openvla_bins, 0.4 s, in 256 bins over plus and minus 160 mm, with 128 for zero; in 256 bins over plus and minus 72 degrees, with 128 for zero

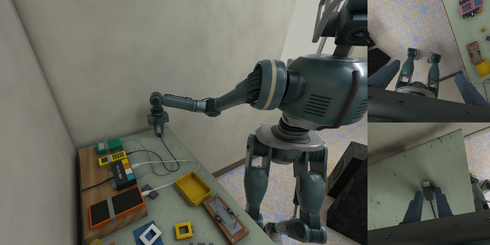R -141 59 963, 0 86 52, 92 -21 34, 25. L 456 0 308, 0 86 51, -99 -8 13, 110. Base. Camera 1343, 0 -86 -51

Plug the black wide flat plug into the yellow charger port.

128 135 132 128 128 128 3 128 128 128 128 128 128 255 128 128 128
